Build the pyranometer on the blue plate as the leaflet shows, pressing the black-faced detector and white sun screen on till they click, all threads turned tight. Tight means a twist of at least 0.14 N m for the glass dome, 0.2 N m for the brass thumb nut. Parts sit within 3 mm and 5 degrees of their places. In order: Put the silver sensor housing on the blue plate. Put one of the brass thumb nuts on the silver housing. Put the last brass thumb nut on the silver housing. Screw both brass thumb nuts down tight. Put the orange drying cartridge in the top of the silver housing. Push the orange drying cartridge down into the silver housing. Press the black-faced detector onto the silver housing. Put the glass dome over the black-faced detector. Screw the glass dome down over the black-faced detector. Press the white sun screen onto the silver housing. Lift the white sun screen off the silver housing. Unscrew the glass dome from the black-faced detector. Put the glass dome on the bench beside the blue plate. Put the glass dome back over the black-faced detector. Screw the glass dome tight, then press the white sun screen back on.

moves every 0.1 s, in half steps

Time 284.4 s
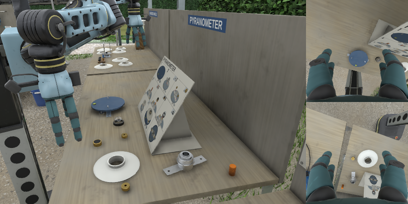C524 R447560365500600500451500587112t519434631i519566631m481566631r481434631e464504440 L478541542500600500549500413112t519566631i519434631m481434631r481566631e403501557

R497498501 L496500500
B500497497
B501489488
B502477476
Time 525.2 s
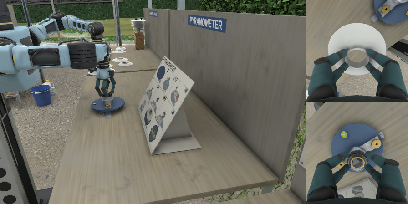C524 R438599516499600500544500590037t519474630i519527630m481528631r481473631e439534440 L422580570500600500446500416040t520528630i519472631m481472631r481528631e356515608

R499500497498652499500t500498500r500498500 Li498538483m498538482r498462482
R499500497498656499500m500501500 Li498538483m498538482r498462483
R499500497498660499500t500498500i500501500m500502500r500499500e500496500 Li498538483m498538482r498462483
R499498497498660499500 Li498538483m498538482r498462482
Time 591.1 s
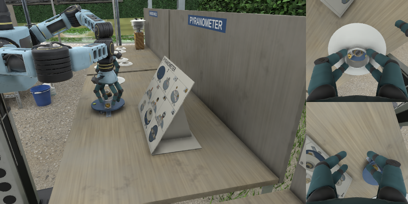C524 R452590470499600501408499540046t519469631i519530631m481531631r481468631e431531397 L444577513499600501446500416040t520528630i519472631m481472631r481528631e396508570

R511500454 L503530490i492538484m493538482r492462484
R504500478 L498518499i492538483m493538481r492462483
Li492538483m493538481r492462483
L497502501i492538483m493538481r492462483
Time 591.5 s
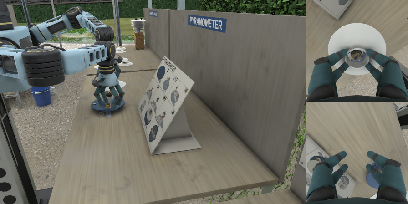C524 R453591464499600500408499540046t519469631i519530631m481531631r481468631e428532392 L445581512499600501446500416040t520528630i519472631m481472631r481528631e397510569

Li492538483m493538481r492462483
Li492538484m493538482r492462484
Li492538484m493538482r492462484
Li492538483m493538481r492462483
R498498504 Li492538483m493538481r492462483
R497498505 L496498505i492538483m493538481r492462483
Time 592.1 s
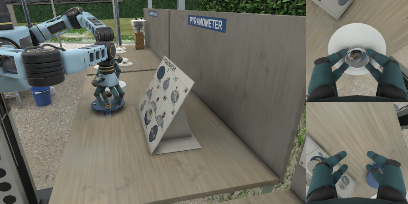C524 R453591464499600500408499540046t519469631i519530631m481531631r481468631e428532392 L445581512499600501446500416040t520528630i519472631m481472631r481528631e397510569

Li492538483m493538481r492462483
R496498505 Li492538484m493538482r492462484
Li492538484m493538482r492462484
Li492538483m493538481r492462483
R497498501 Li492538483m493538481r492462483
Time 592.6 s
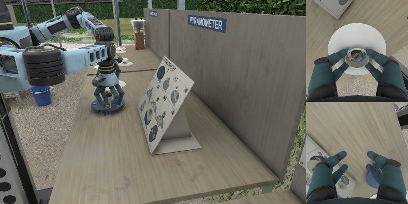C524 R453590465499600500408499540046t519469631i519530631m481531631r481468631e428532393 L445581512499600501446500416040t520528630i519472631m481472631r481528631e397510569

Li492538483m493538481r492462483
L494502504t499472489i493543479m493543477r493457479
L487506509t499471488i493544478m493544476r493456478
L477514515i493544478m493544476r493456478
L467522522i493544478m493544475r493456477
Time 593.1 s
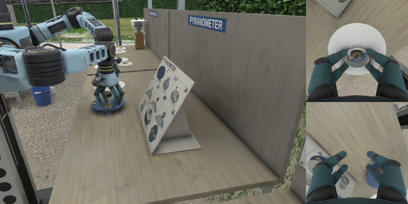C524 R453590465499600500408499540046t519469631i519530631m481531631r481468631e428532393 L443583513500600501446500416040t520527630i519472631m481472631r481528631e396510570

L464528523i493544478m493544475r493456477
L468534520i493544477m493544475r493456477
L475538515i493544477m493544475r493456477
L484540510i493544478m493544475r493456477
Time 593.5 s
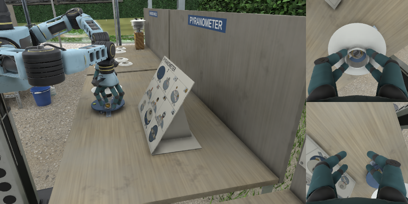C524 R453590465499600500408499540046t519469631i519530631m481531631r481468631e428532393 L439588516500600501446500416040t520527630i519472631m481472631r481528631e395511574

L491540505i493544478m493544475r493456477
L495538502i493544478m493544475r493456477
L497538501i493544477m493544475r493456477
L497536501i493544477m493544475r493456477
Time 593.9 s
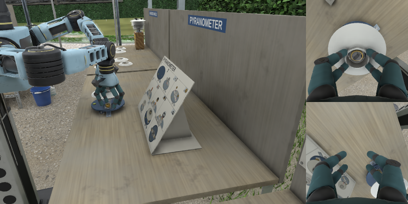C524 R453590465499600500408499540046t519469631i519530631m481531631r481468631e428532393 L438594516499600501446500416040t520527630i519472631m481472631r481528631e396514575

L497532501i493544478m493544475r493456477e509512491
Li493544478m493544475r493456477
Li493544477m493544475r493456477
Li493544477m493544475r493456477
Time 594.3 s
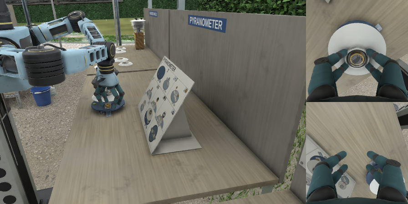C524 R453590465499600500408499540046t519469631i519530631m481531631r481468631e428531393 L438598516499600501446500416040t520527629i519472631m481472631r481528631e396515574

Li493544478m493544475r493456477
Li493544478m493544475r493456477
Li493544477m493544475r493456477
L497502501i493544477m493544475r493456477
L497508501i493544478m493544475r493456477
L497516501i493544478m493544475r493456477
L497518501i493544477m493544475r493456477
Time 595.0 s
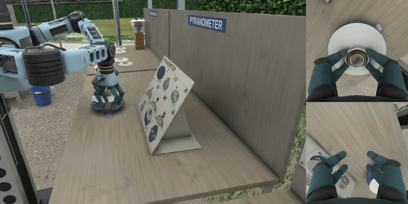C524 R453590465499600500408499540046t519469631i519530631m481531631r481468631e428532393 L438599516499600501446500416040t520527629i519472631m481472631r481528631e397515574

L497518501i493544477m493544475r493456477
L497516501i493544477m493544475r493456477
L497518501i493544478m493544475r493456477
L497522501i493544478m493544476r493456478
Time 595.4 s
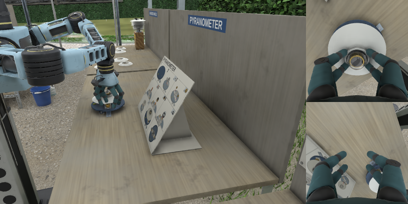C524 R453590465499600500408499540046t519469631i519530631m481531631r481468631e428531393 L438600516500600501446501416040t520527629i519472631m481472631r481528631e397516573

L499526502t498472489i500545476r500455476
L499526502
L499528502
hold
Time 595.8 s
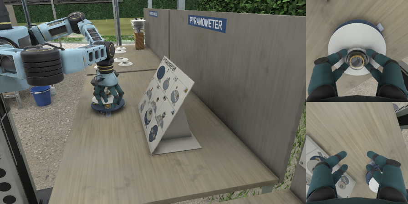C524 R453590465499600500408499540046t519469631i519530631m481531631r481468631e428532393 L438600516500600501446501416040t520528630i519471631m481472631r481528630e397517573

hold
L499522502
L497514501
L497508501
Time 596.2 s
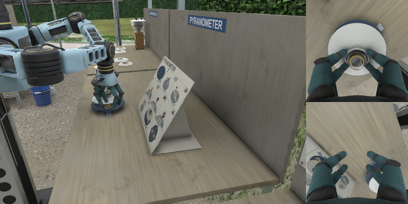C524 R453590465499600500408499540046t519469631i519530631m481531631r481468631e428532393 L438600516500600501446501416040t520528630i519471631m481472631r481528630e397517573

L497502501
L497498501
L497494501
hold
